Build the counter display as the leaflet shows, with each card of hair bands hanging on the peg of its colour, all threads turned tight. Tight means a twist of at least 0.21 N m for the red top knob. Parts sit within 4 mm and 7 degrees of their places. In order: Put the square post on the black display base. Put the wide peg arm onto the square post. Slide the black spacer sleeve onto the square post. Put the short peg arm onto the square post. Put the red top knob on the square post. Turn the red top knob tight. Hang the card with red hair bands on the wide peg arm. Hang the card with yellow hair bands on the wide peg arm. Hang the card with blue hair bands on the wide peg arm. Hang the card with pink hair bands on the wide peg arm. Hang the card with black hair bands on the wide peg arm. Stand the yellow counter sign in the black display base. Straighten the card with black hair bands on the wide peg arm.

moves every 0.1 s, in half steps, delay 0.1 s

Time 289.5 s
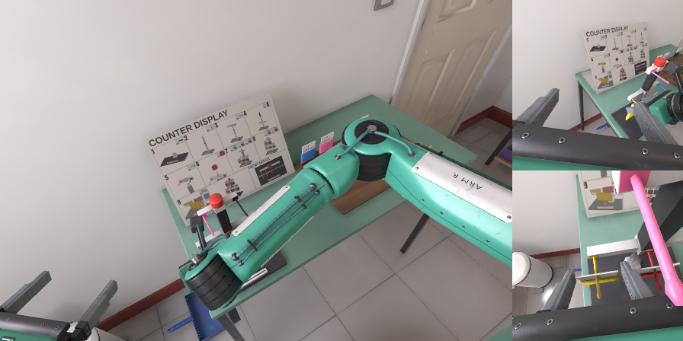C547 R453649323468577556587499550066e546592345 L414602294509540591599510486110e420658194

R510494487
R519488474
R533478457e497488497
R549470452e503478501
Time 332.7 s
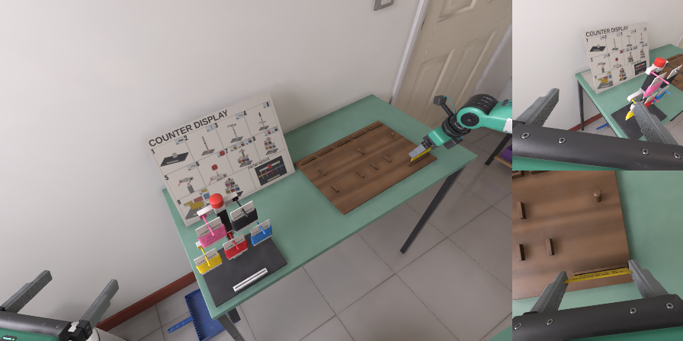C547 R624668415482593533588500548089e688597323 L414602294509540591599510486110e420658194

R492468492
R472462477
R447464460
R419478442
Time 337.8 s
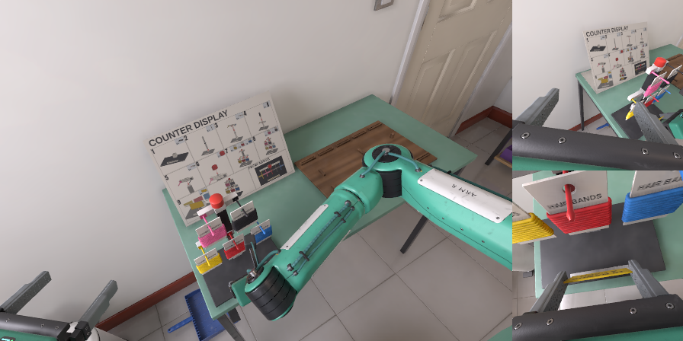C547 R477671317472584547588502548089e563617352 L414602293509540591599510486110e420658194

R500504500490500491500
R499506503484500489500
R499508503483500490500e503500501
R499506503485500491500
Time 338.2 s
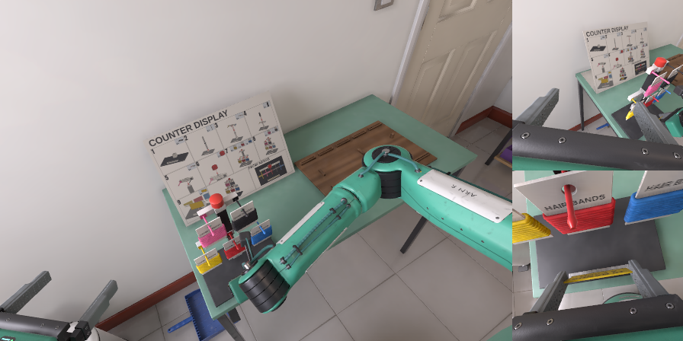C547 R477672318477588542588500548089e563618352 L414602294509540591599510486110e420658194

R501502502491500495500
hold
hold
R502500499501500502514
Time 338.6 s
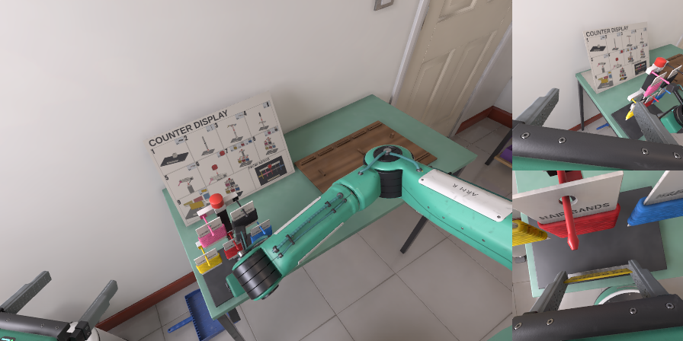C547 R477673318482592534588500548089e564618352 L414602293509540591599510486110e420658194

hold
R502498499500500500500
hold
R505492496
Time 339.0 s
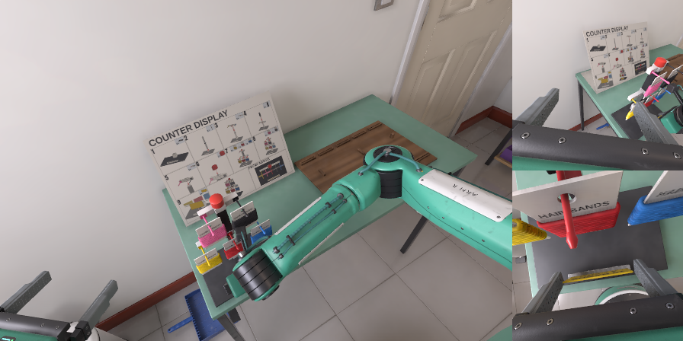C547 R477674318481592534588500548103e564618352 L414602294509540591599510486110e420658194

R510482487
R520464471
R529446452
R536432438
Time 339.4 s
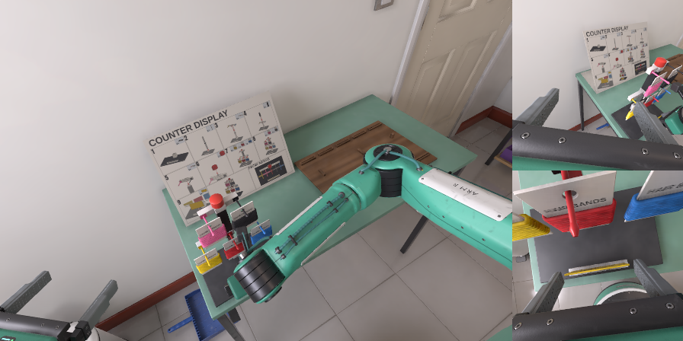C547 R478670315481592534588500548103e563617352 L414602294509540591599510486110e420658194

R539426430e473448499
R540426428e465406500
R539430430e463378496
R533444442e470398491
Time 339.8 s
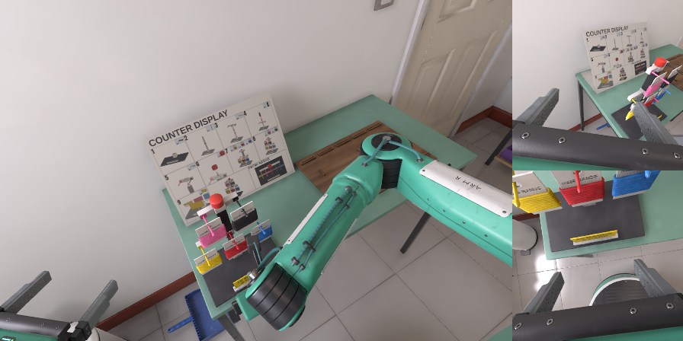C547 R486655301481592534588500548103e558605352 L414602294509540591599510486110e420658194

R523462459499500498500e480442489
R516478477e490482493
R508490492e497500499
hold
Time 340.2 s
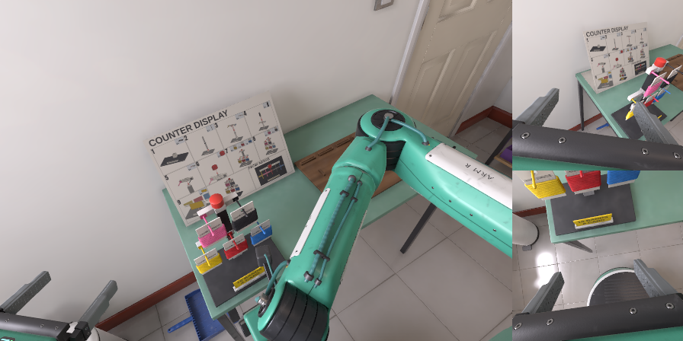C547 R491646292481592534588500548103e554591350 L414602293509540591599510486110e420658194

R502498499
hold
hold
R502486499e499470498
